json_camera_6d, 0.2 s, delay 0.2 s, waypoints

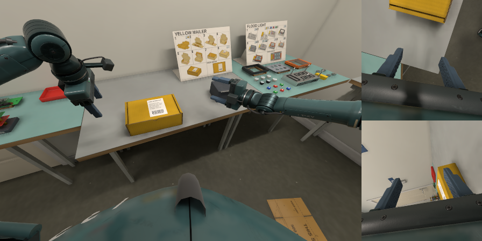R 148 -139 572, -76 -39 52, 8 74 66, 80. L -281 -54 443, -8 49 87, 27 85 -45, 70. Base. Head 3 46. Camera 1260, 0 -70 -72
{"right": {"position": [0.148, -0.139, 0.572], "rotation": [0.644, -0.545, 0.537, 0.077, 0.744, 0.664], "gripper": 0.080}, "left": {"position": [-0.281, -0.054, 0.443], "rotation": [0.958, -0.202, 0.203, 0.274, 0.848, -0.453], "gripper": 0.070}, "base": [0.000, 0.000, 0.000], "head": [0.050, 0.798]}

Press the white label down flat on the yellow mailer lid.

{"done": true}
